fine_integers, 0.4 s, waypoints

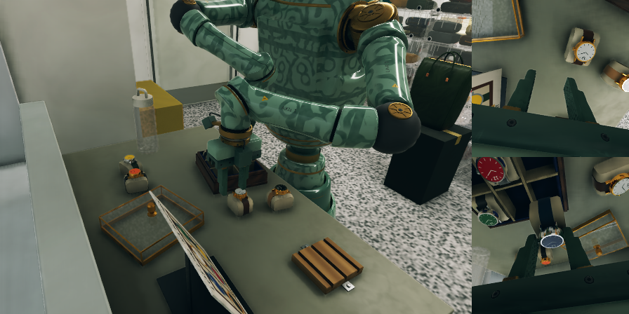R 379 79 139, 42 -8 -91, 17 99 -1, 36. L 453 239 113, 1 -1 -100, -100 0 -1, 41. Base. Camera 782 761 539, -47 -73 -49, -85 52 3
37896,7905,13933,2281,26941,-596,3556,45266,23931,11349,-22190,22231,-208,4066,0,0,0

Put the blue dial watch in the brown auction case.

37593,7909,12162,2296,27103,-499,3379,45244,23894,11317,-22190,22234,-203,4066,-7,-18,-2
